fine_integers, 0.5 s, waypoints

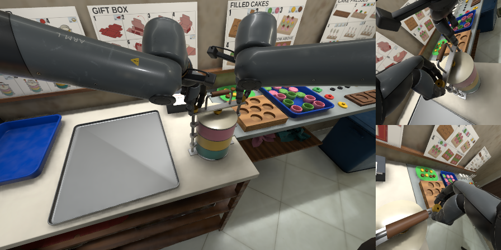R 546 -234 225, 0 0 -100, 78 -63 0, 21, tips 16 27 124, 25 65 125, 6 65 125, -14 43 56. L 508 -75 226, 1 1 -100, -84 55 -1, 22, tips 16 -27 124, 25 -66 124, 6 -65 125, -14 -43 56. Base. Head -7 43. Camera 133 -9 512, 72 -9 -69, -12 -99 0
54603,-23356,22528,28363,13496,-35,2149,1623,2729,12378,2517,6519,12451,560,6537,12499,-1356,4282,5618,50840,-7472,22556,-14875,27531,-12,2241,1587,-2662,12398,2525,-6602,12439,560,-6504,12462,-1354,-4258,5622,0,0,0,-1217,7587

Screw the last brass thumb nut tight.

54409,-23393,22435,20282,24029,-27,2829,1638,2412,12365,2522,6873,12447,560,7030,12513,-1346,4287,5609,50875,-7549,22475,-20882,23369,135,2909,1677,-2358,12397,2551,-6774,12437,560,-6969,12455,-1343,-4262,5614,-1,-1,5,-1214,7587
